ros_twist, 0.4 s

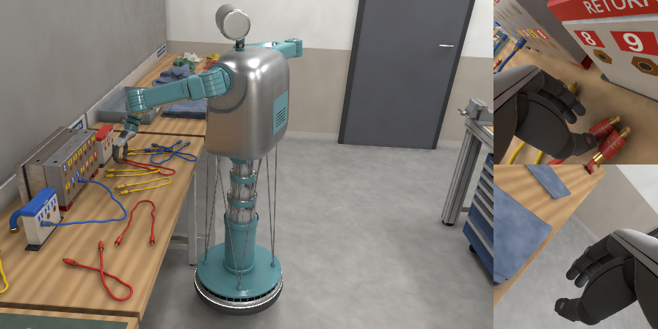R 274 -505 239, 0 0 -100, 34 -94 0, 28, tips 15 26 124, 21 68 126, 4 68 125. L 505 246 31, 4 2 -100, 0 -100 -2, 26, tips 15 -26 125, 21 -67 125, 4 -67 125. Base. Camera -701 1639 919, 34 -82 -45, -91 -40 4

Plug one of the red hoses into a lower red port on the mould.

right_twist: {linear: {x: 0.000, y: 0.000, z: 0.000}, angular: {x: 0.00, y: 0.00, z: 0.00}}
right_gripper: {position: 0.027}
right_thumb: {thumb_x: 0.000, thumb_y: 0.000, thumb_z: 0.000}
right_index: {index_x: 0.000, index_y: 0.000, index_z: 0.000}
right_middle: {middle_x: 0.000, middle_y: 0.000, middle_z: 0.000}
left_twist: {linear: {x: 0.001, y: 0.017, z: -0.030}, angular: {x: 0.00, y: 0.01, z: 0.01}}
left_gripper: {position: 0.026}
left_thumb: {thumb_x: 0.000, thumb_y: 0.000, thumb_z: 0.000}
left_index: {index_x: 0.000, index_y: 0.000, index_z: 0.000}
left_middle: {middle_x: 0.000, middle_y: 0.000, middle_z: 0.000}
cmd_vel: {linear: {x: 0.000, y: 0.000}, angular: {z: 0.000}}
